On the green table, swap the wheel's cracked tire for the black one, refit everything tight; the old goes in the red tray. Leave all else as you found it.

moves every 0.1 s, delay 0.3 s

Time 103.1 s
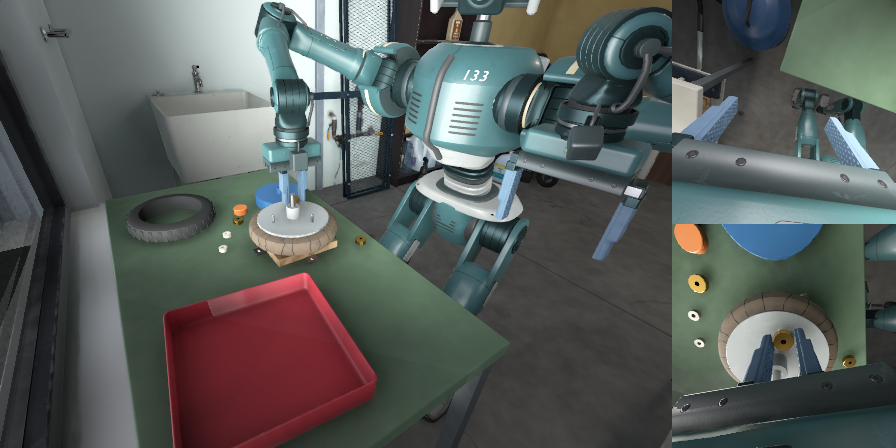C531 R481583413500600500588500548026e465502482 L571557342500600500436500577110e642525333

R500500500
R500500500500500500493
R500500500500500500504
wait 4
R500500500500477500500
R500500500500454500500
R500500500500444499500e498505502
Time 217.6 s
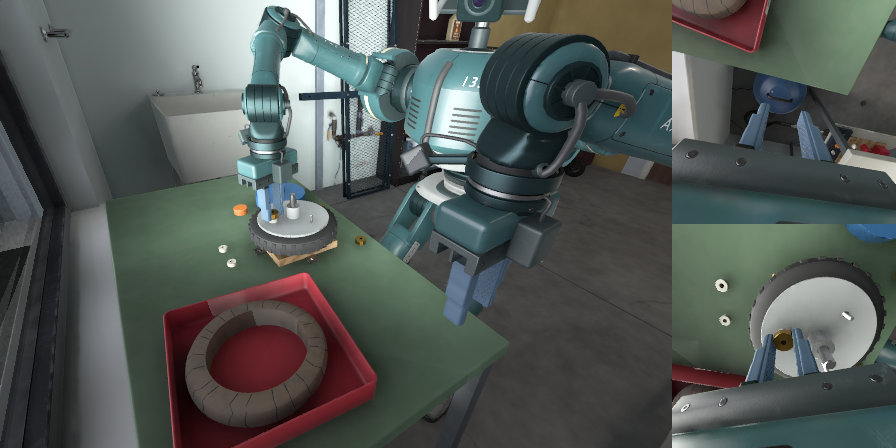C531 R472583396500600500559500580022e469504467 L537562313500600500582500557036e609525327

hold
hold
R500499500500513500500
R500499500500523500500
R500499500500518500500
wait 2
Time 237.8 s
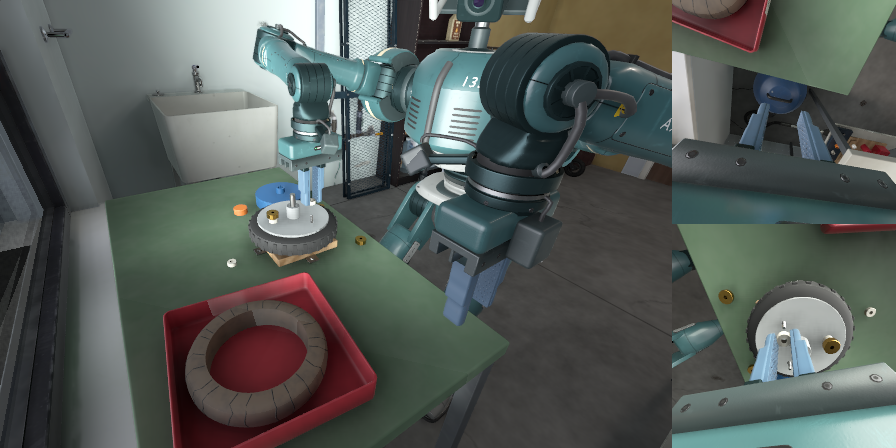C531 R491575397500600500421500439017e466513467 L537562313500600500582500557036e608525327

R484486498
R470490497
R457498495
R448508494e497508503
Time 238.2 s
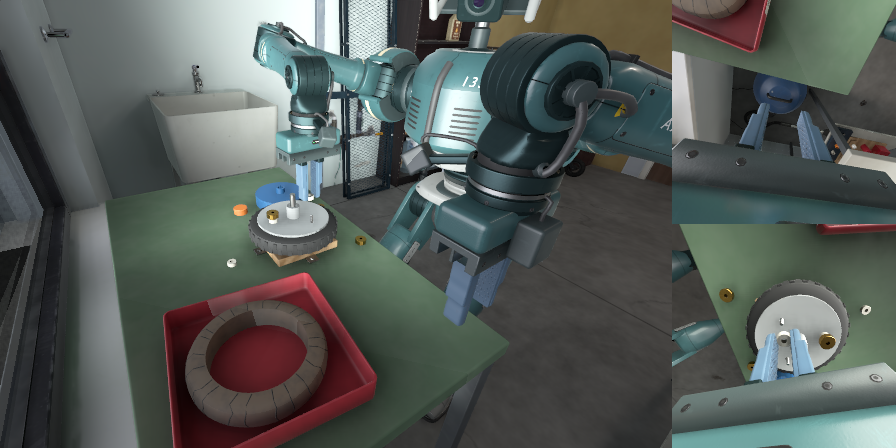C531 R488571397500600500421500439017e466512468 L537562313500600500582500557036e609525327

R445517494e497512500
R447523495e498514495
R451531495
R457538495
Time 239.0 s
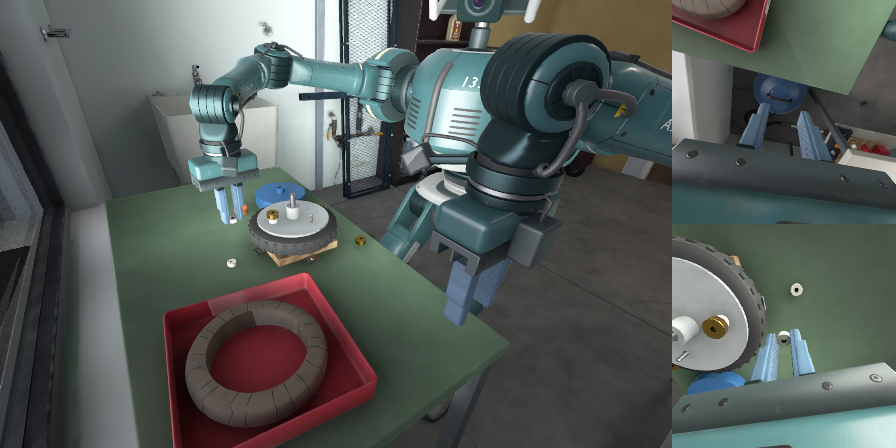C531 R449588392501600500420501439017e464524465 L537562313500600500582500557036e609525327

R499515500
R500510500
R501505499
R501502499
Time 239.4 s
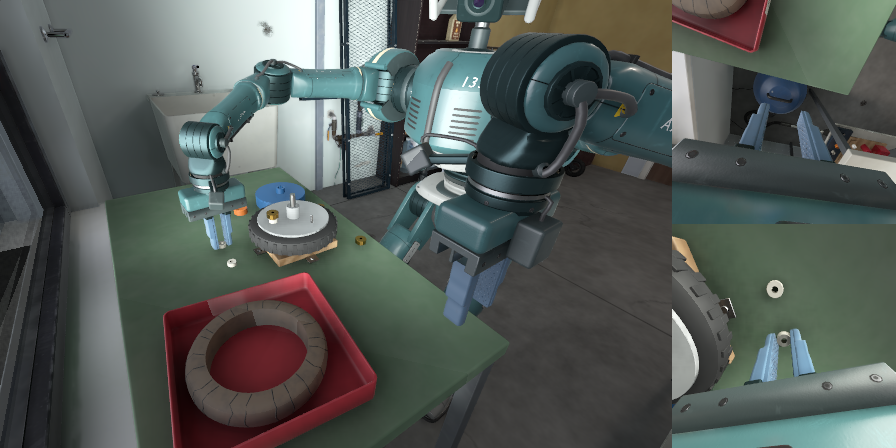C531 R445600391500600500420500439017e464531463 L537562313500600500582500557036e609525327

hold
hold
R500501500500500500510
R500501500500500500508
hold
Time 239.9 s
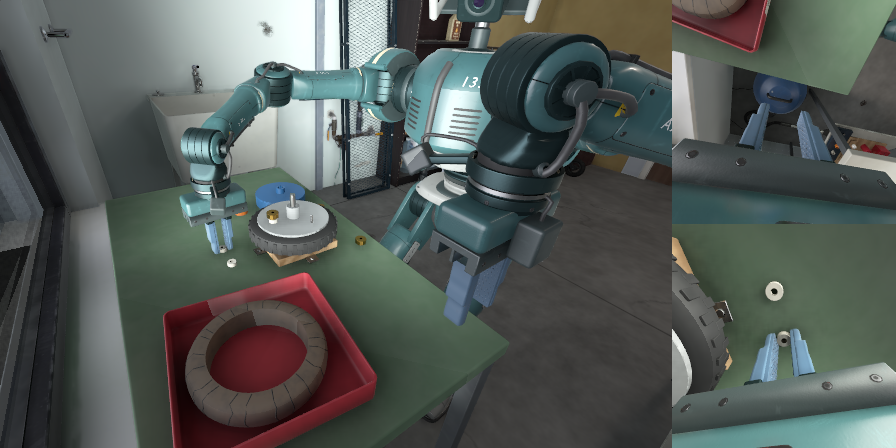C531 R445601391500600500420500439017e464531462 L537562313500600500582500557036e608525327

hold
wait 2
R500494500
R500486500
R500478500
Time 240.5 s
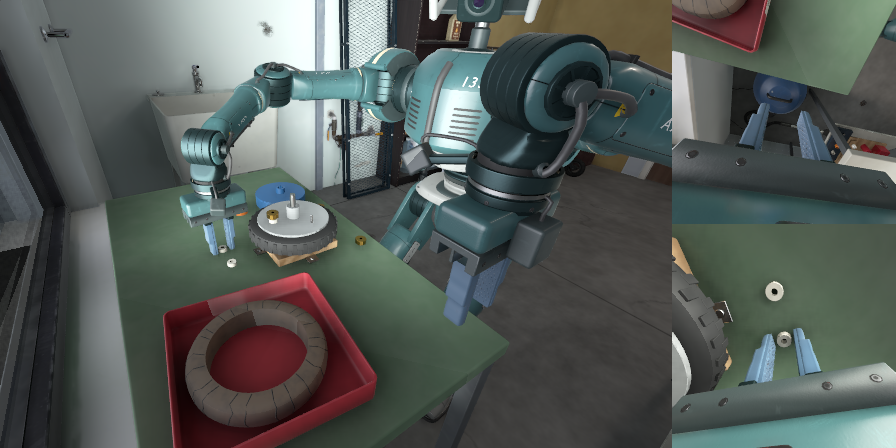C531 R445601391500600500420500439025e465531462 L537562313500600500582500557036e608525327

R500476500
R500484500
hold
R500505501
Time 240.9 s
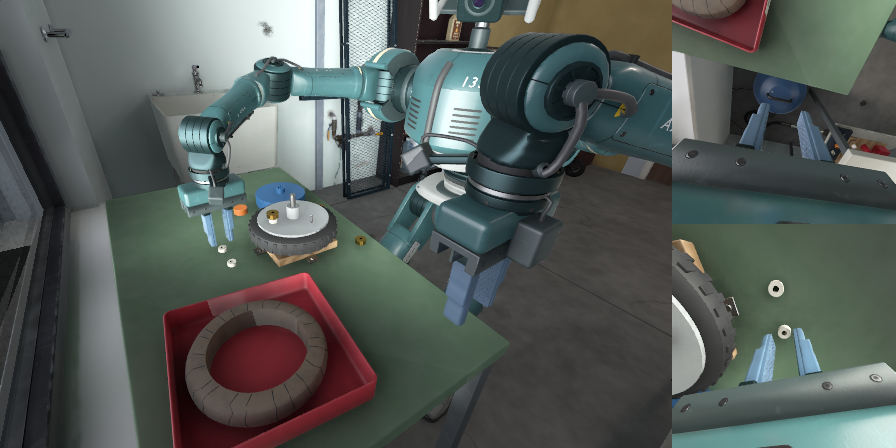C531 R445593391500600500420500439025e464528463 L537562313500600500582500557036e608525327

R499510500
R500509500
R500503500
hold
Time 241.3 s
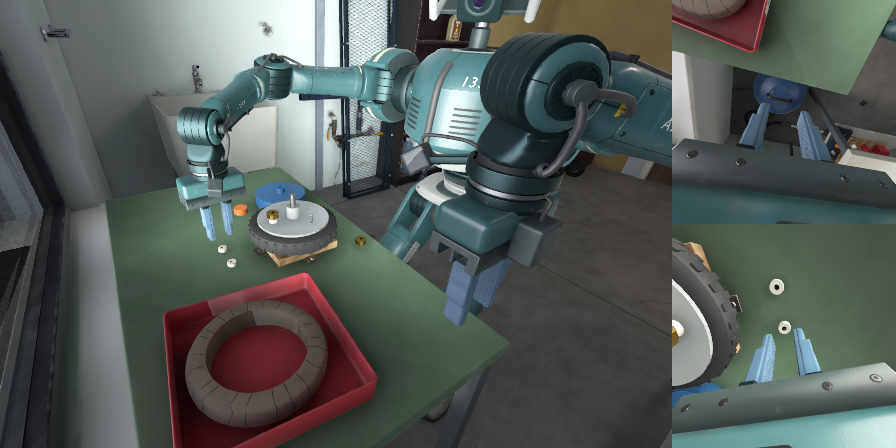C531 R445594391500600500420500439025e464528463 L537562313500600500582500557036e608525327

hold
R500506500
R500512500
R500515500
R499514499
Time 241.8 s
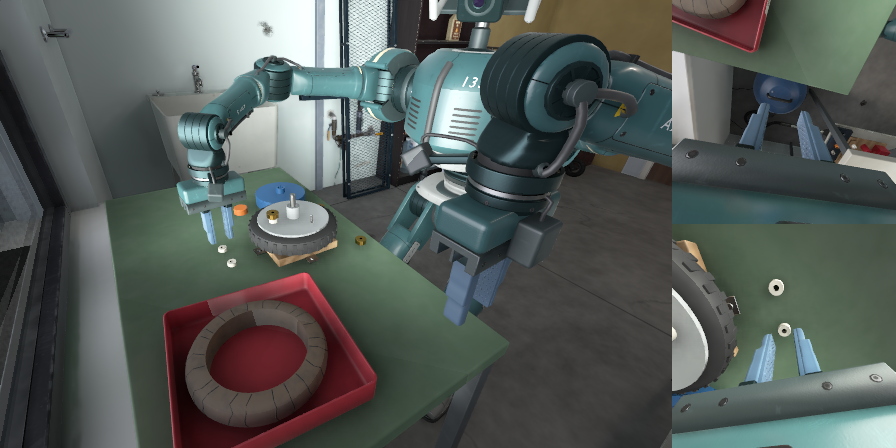C531 R445595391500600500420500439025e464529463 L537562313500600500582500557036e608525327

R500509500
hold
hold
R500500499500500500496
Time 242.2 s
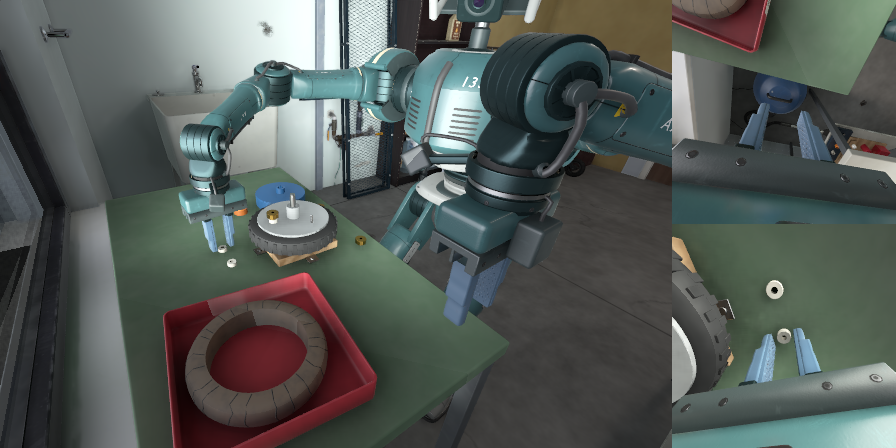C531 R445601391500600500420500439025e464532462 L537562313500600500582500557036e609525327

hold
R500500500500500500496
hold
R500500500500500500496
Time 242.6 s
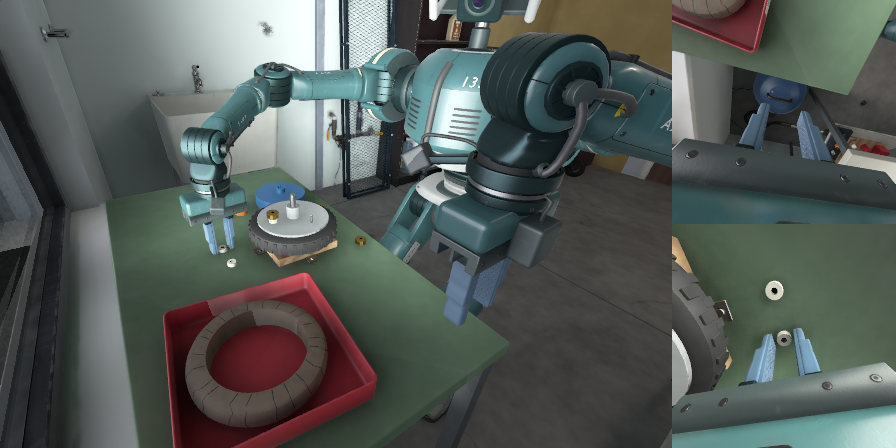C531 R445601391500600500420500439021e465532462 L537562313500600500582500557036e608525327

hold
hold
hold
R500492500500500500506
R501483500
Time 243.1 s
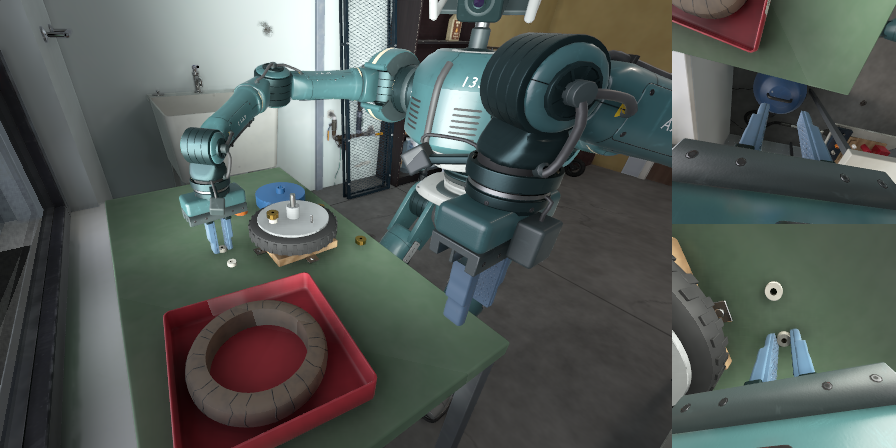C531 R445601391500600500420500439017e464532462 L537562313500600500582500557036e608525327

R507468501
R515458502
R527455503
R539458504e501471511
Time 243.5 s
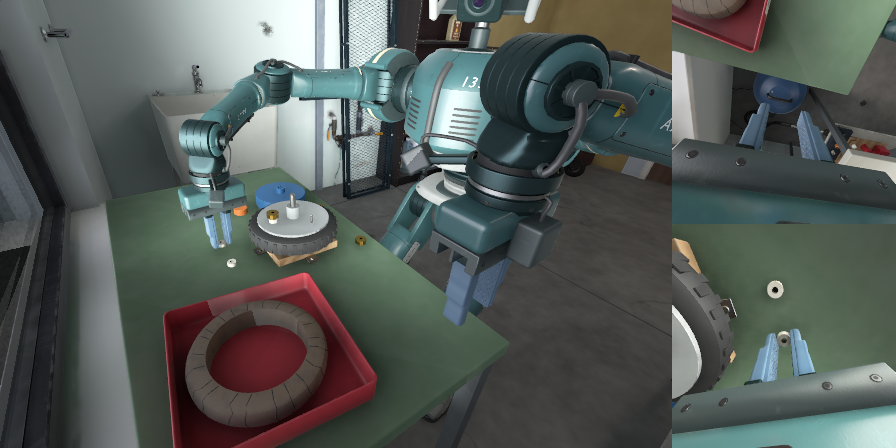C531 R446594391500600500421500439017e464528464 L537562313500600500582500557036e608525327

R548464505
R553471506
R556479506
R556486506
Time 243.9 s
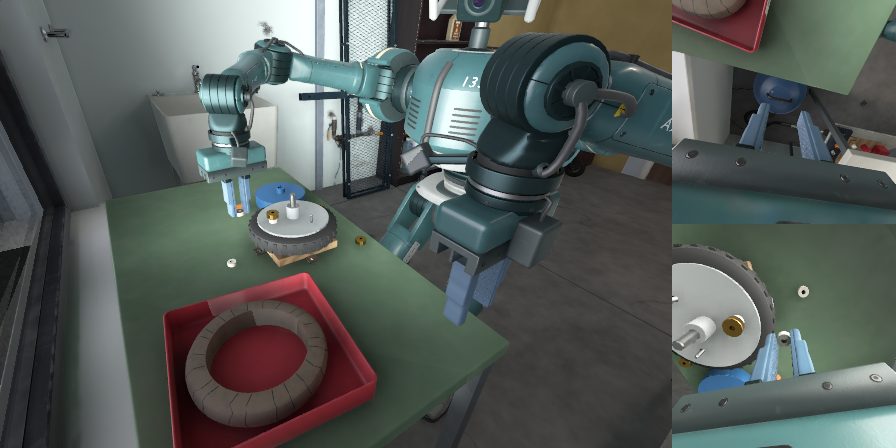C531 R462576393499600500421499439017e464516468 L537562313500600500582500557036e608525327

R550497506
R540506505
R524513502
R511515500
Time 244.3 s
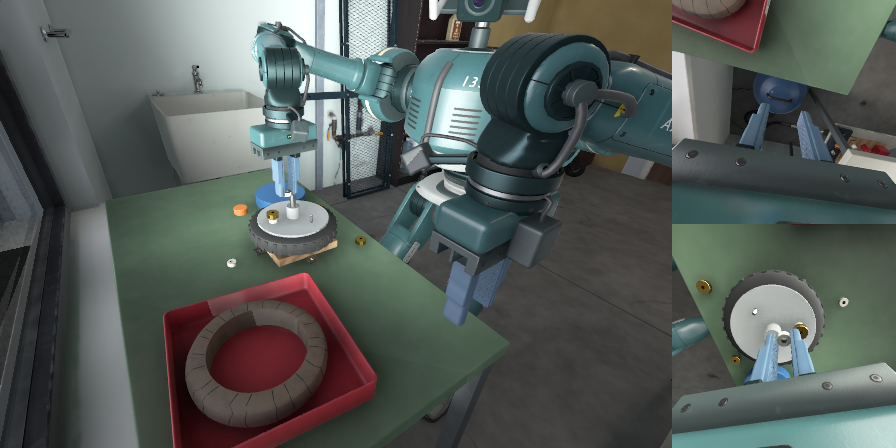C531 R485570396499600500421499439017e466511469 L537562313500600500582500557036e608525327

R503511500
hold
hold
hold
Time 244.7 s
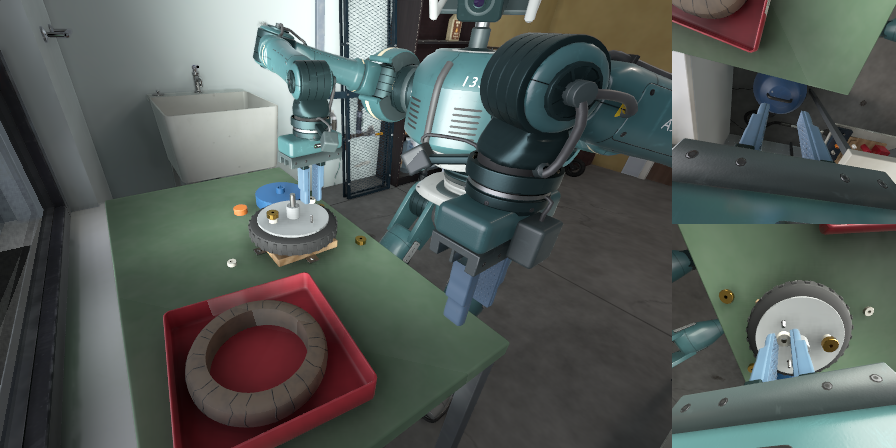C531 R491575397500600500421500439017e466513467 L537562313500600500582500557036e608525327

R499493500
R495486500
R483485498
R470490497
R457499495
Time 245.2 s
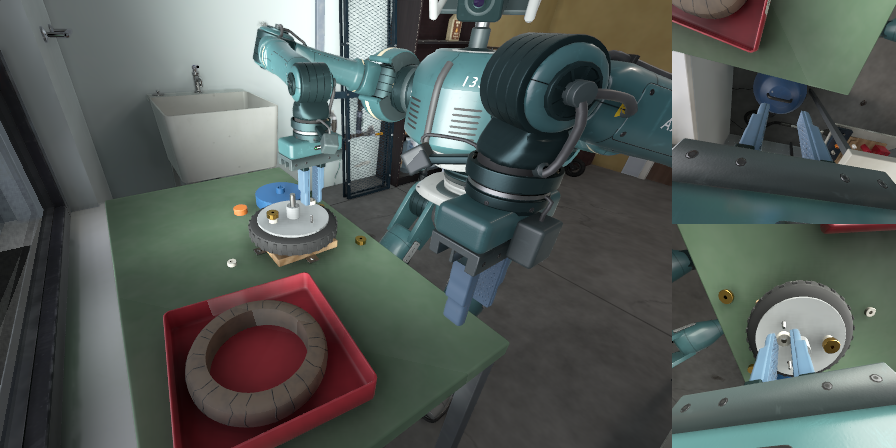C531 R491573397500600500421500439017e466512468 L537562313500600500582500557036e609525327

R449508494e497508503
R445517494e497512500
R447524495e498514495
R451531495e498520492
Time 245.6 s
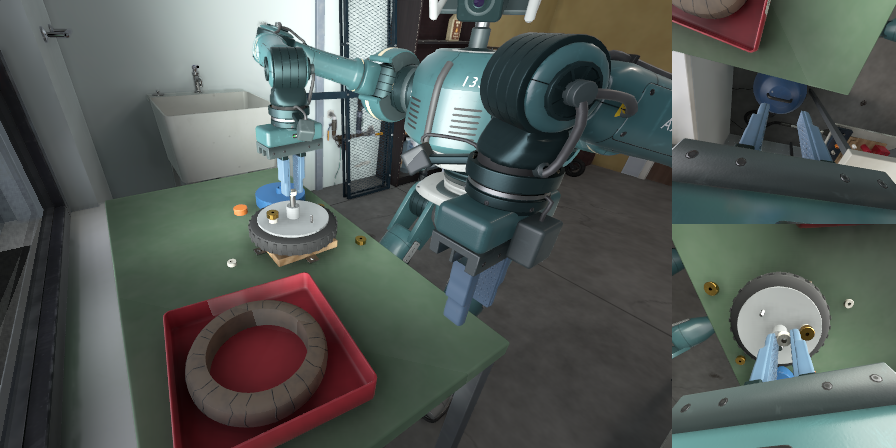C531 R477570395500600500421500439017e465514469 L537562313500600500582500557036e609525327

R457537495e499524491
R466542496e500524489
R474543497
R486535498
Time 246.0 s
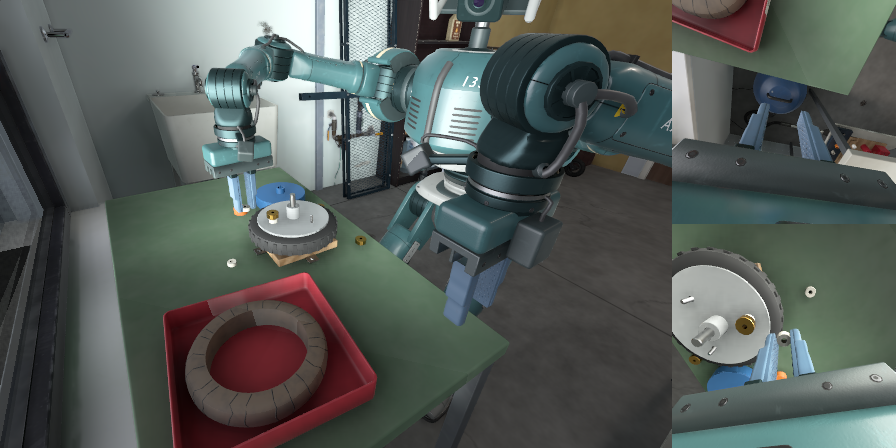C531 R455581393501600500420501439017e464522466 L537562313500600500582500557036e609525327

R495525499
R499515499
R500511500
hold
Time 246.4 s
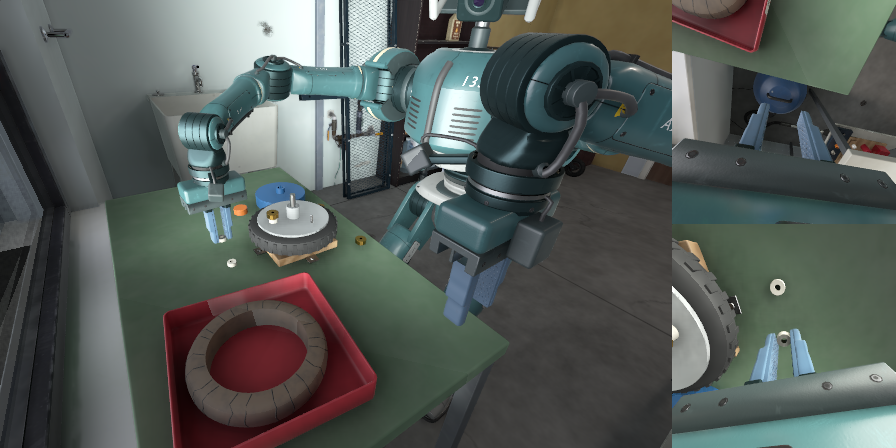C531 R445597392500600500420500439017e464530463 L537562313500600500582500557036e609525327

hold
hold
R501500500500500500510
R500500500500500500508
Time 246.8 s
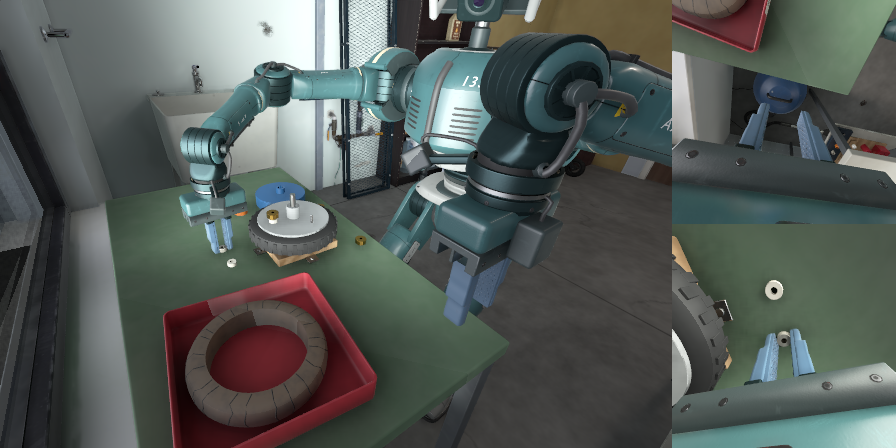C531 R445601392500600500420500439017e464531463 L537562313500600500582500557036e609525327

hold
hold
hold
hold
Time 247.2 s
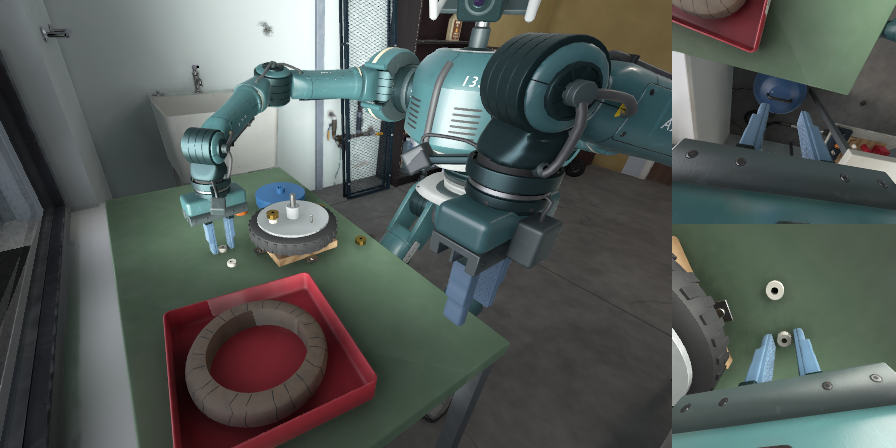C531 R445601392500600500420500439025e464531463 L537562313500600500582500557036e609525327

R501494500
R501487500
R500478500
R499476500
R499483500
R500495500
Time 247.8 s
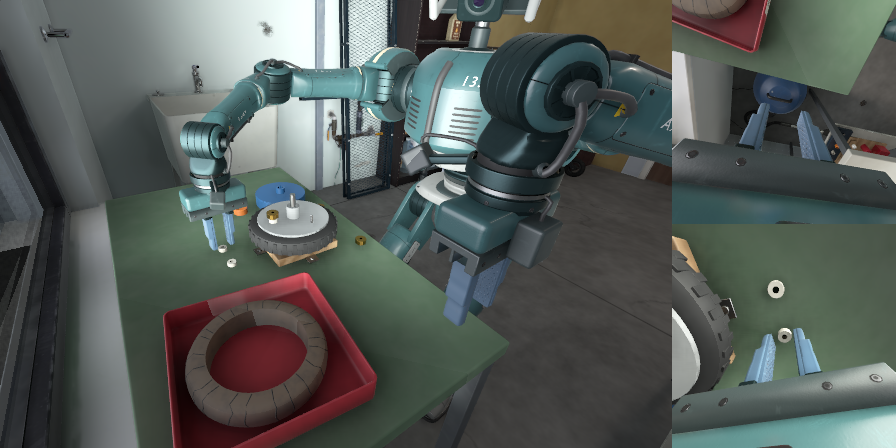C531 R445596392500600500420500439025e464529463 L537562313500600500582500557036e609525327

R500506500
R500511500
R500508500
R500503500
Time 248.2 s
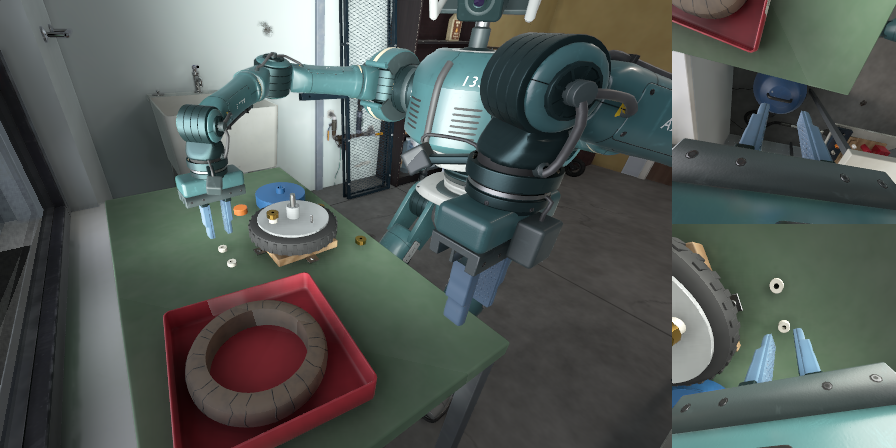C531 R445592391500600500420500439025e464527463 L537562313500600500582500557036e609525327

hold
hold
R500506500
R500512500
R500515500
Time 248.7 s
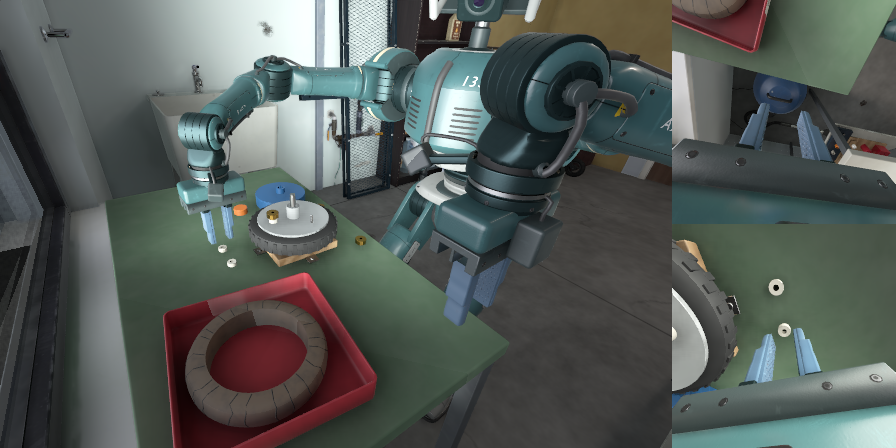C531 R445595391500600500420500439025e464528463 L537562313500600500582500557036e609525327

R500514500
R500508500
hold
R500500500
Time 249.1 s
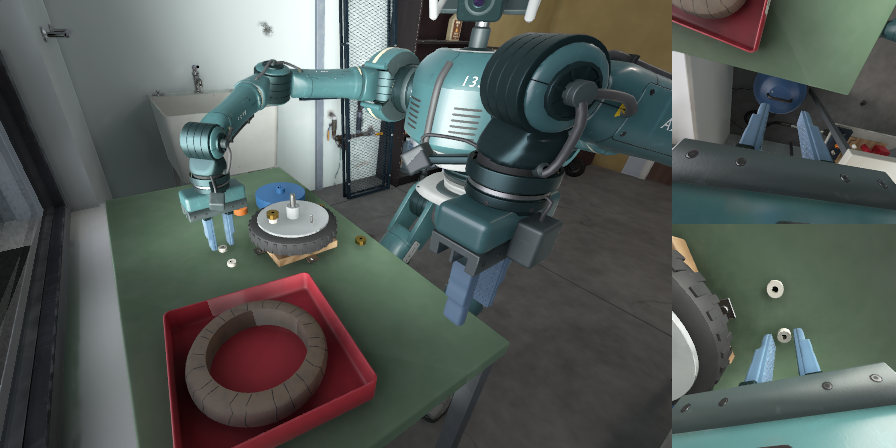C531 R445600392500600500420500439025e464531463 L537562313500600500582500557036e609525327

R500500500500500500496
hold
hold
R500500500500500500496
hold
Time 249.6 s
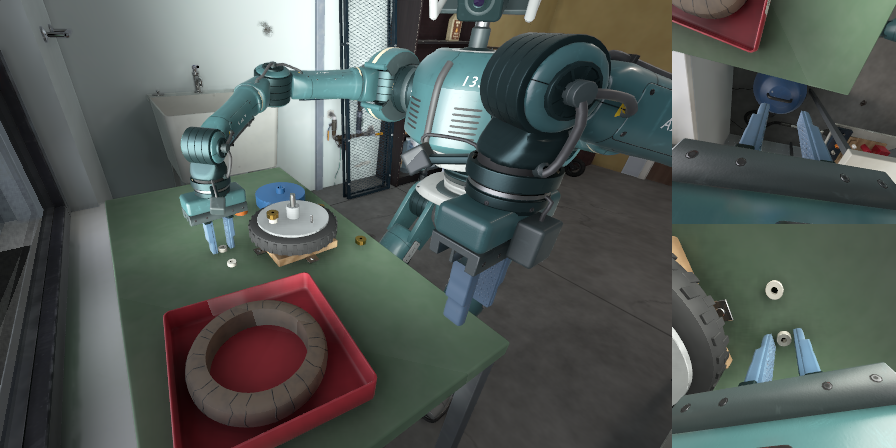C531 R445601392500600500420500439021e464531463 L537562313500600500582500557036e609525327

R500500500500500500496
hold
R500500500500500500496
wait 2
R500493500
R501483500
R507468500
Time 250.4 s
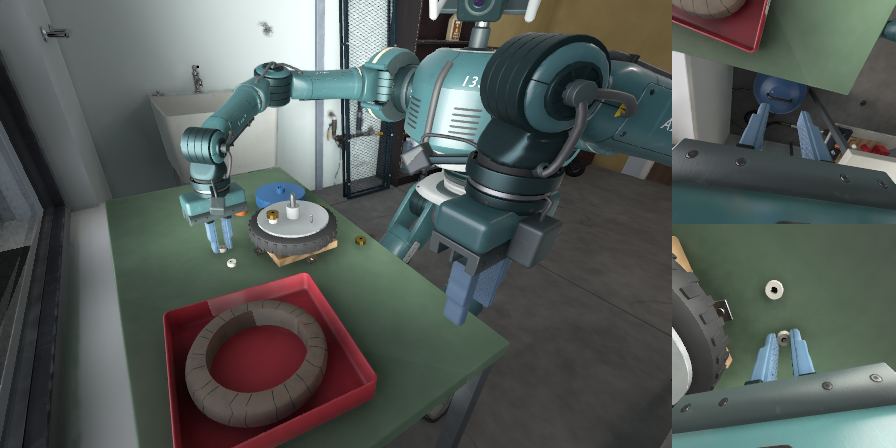C531 R445601392500600500420500439016e464531463 L537562313500600500582500557036e609525327

R515457501
R528454503
R539458504e501472511
R548464505
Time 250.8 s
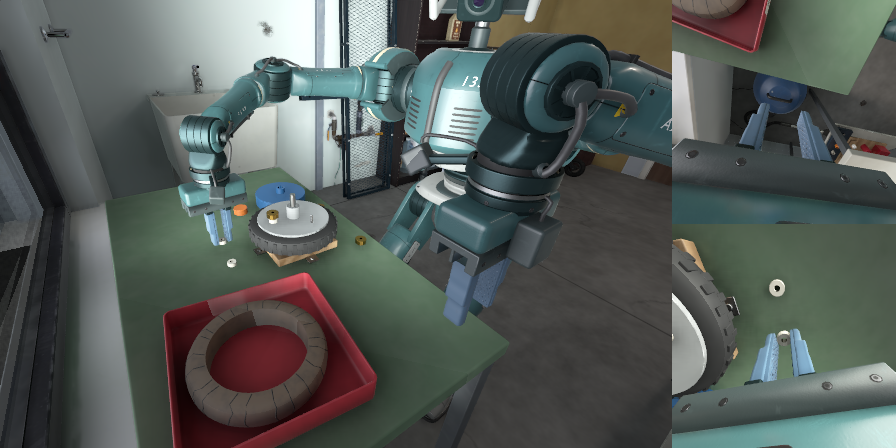C531 R447591392500600500420500439016e464525465 L537562313500600500582500557036e609525327

R552471506
R556479506
R557487506
R551497505
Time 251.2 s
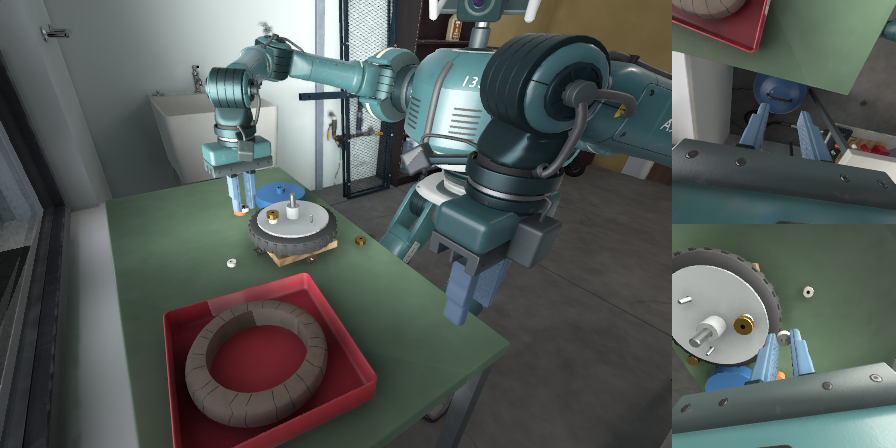C531 R465574394499600500421499439016e464515469 L537562313500600500582500557036e609525327

R540506504
R524513502
R510515501
R503510500
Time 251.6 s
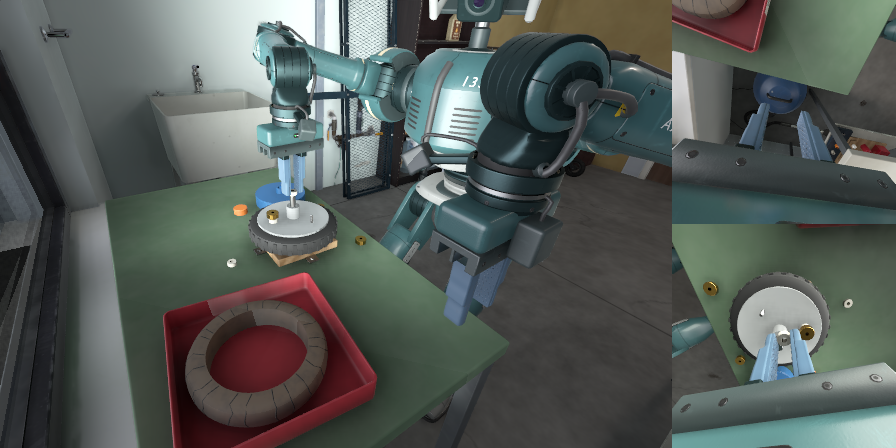C531 R487570397499600500421499439016e466511468 L537562313500600500582500557036e608525327

R501504500
hold
hold
R499508500
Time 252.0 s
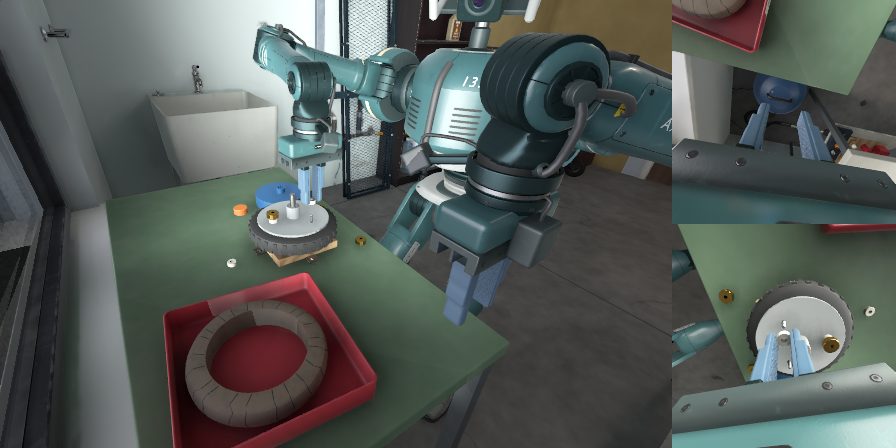C531 R491574397500600500421500439016e466513467 L537562313500600500582500557036e608525327

R500515500
R500518500e499505499
R500517500
R500516500
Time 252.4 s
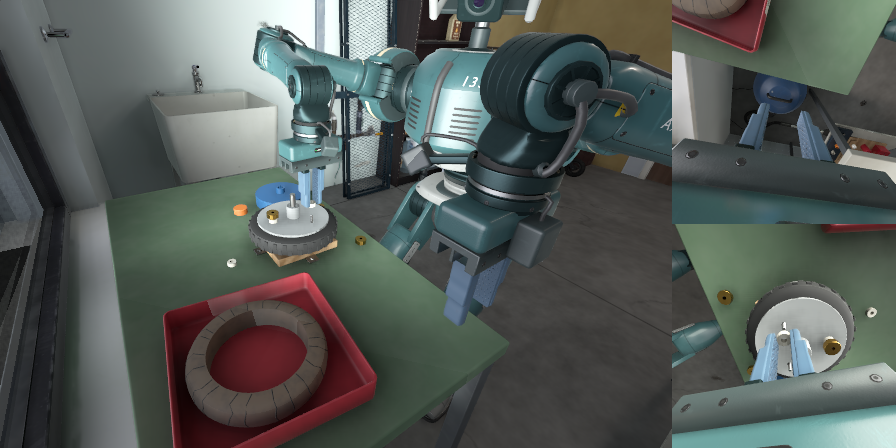C531 R491578397500600500420500439016e465514467 L537562313500600500582500557036e609525327

R500515500
R500509500
hold
hold
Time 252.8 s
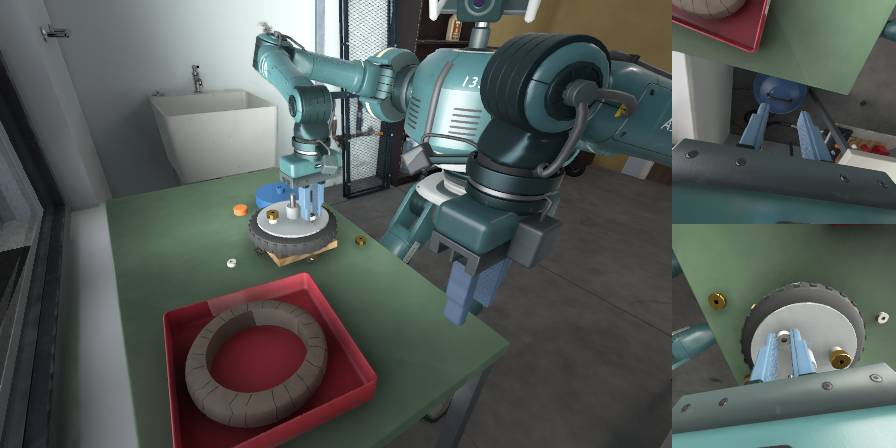C531 R491585397500600500420500439016e465517466 L537562313500600500582500557036e609525327

R500501500500500500510
R500501500500500500508
hold
hold
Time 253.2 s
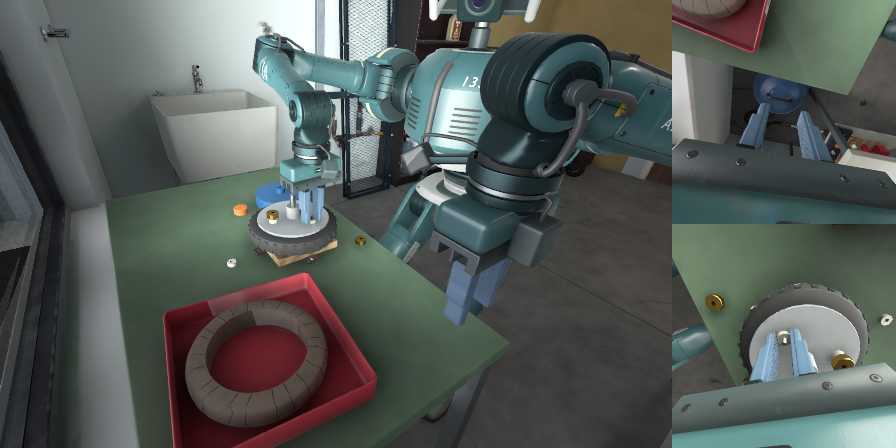C531 R491585397500600500420500439023e465517466 L537562313500600500582500557036e609525327

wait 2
R500493500
R501485500500499500500
R502476500500497500500
R505473501500493500508
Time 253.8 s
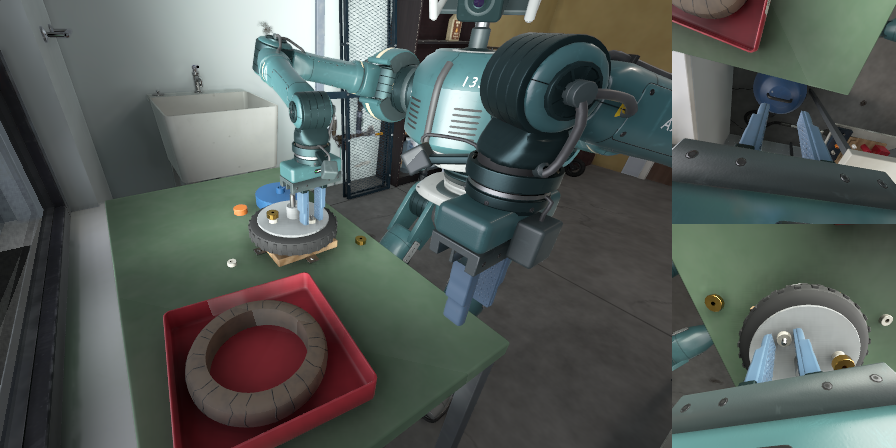C531 R491585397500600500420500439025e465517466 L537562313500600500582500557036e609525327

R515481502500479500500
R525495503500465499500
R532505504500455499500e503502490
R535510505500452500500
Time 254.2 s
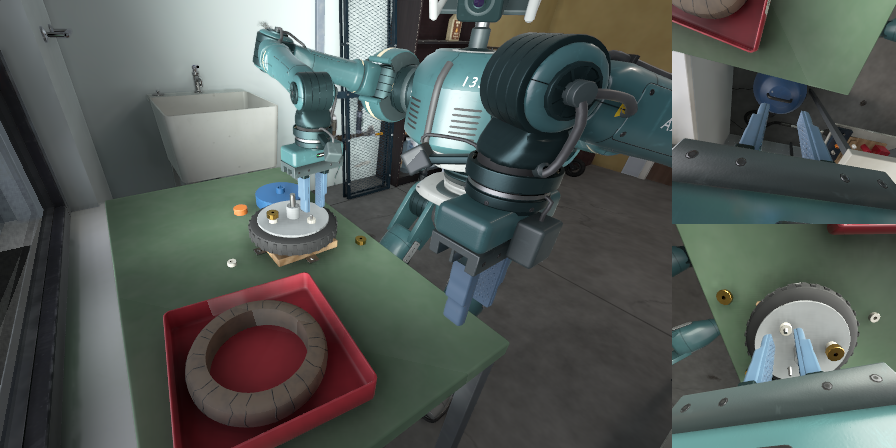C531 R493575397500600500426500433033e466513467 L537562313500600500582500557036e608525327

R536514505500450500500
R534518504501452500500
R528526503500460500500
R521533503500472499500
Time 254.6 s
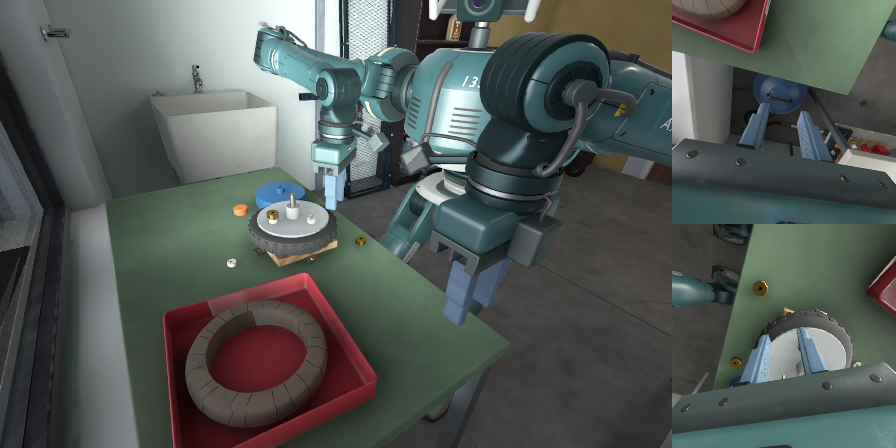C531 R507578400500600500484500401033e467515462 L537562313500600500582500557036e608525327

R511530502500485499500
R503520501500495500500
R500510500
hold
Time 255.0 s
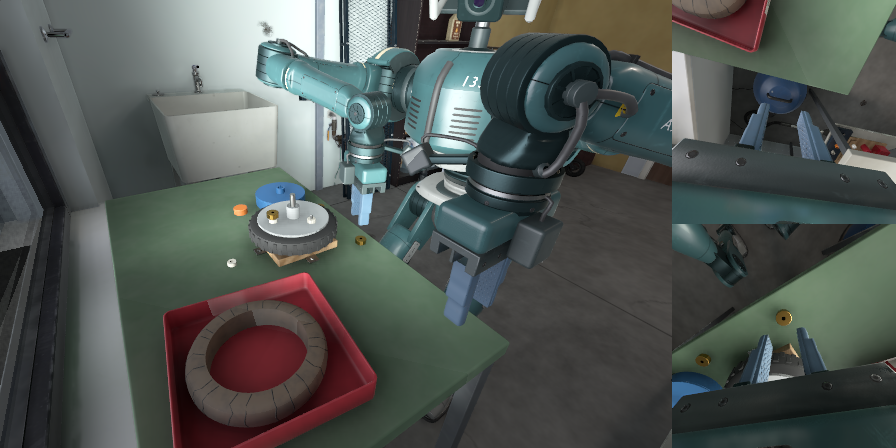C531 R518590401500600500535500406033e468523456 L537562313500600500582500557036e609525327

hold
hold
R500507500
R500514500
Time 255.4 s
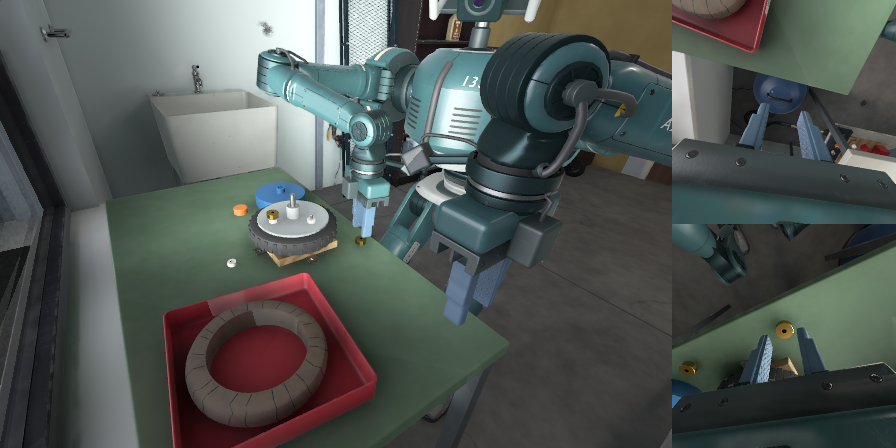C531 R518593401500600500537500407033e468524456 L537562313500600500582500557036e609525327

R500518500
R500516500
R500510500
hold
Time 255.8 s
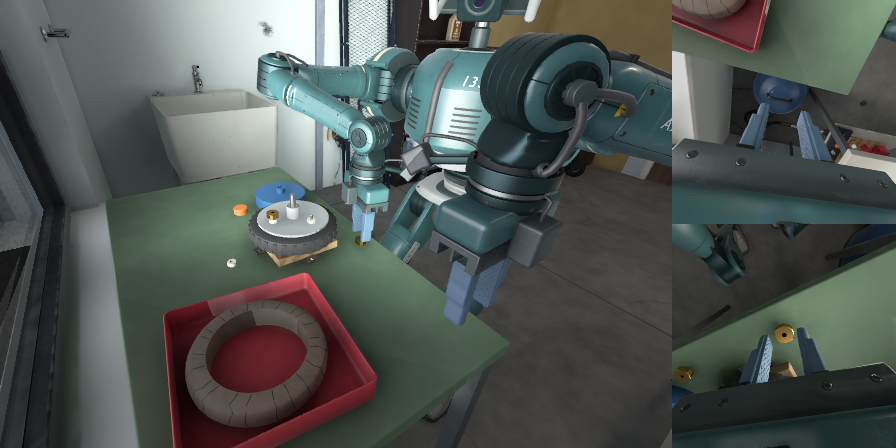C531 R518598401500600500537500407033e468527455 L537562313500600500582500557036e609525327

hold
R500500500500500500467
hold
hold
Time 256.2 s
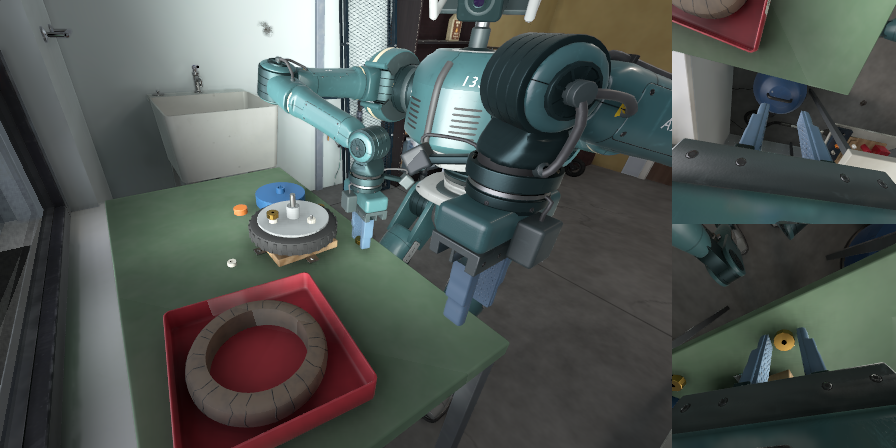C531 R518601401500600500537500407033e468528455 L537562313500600500582500557036e609525327

hold
hold
hold
R500492500
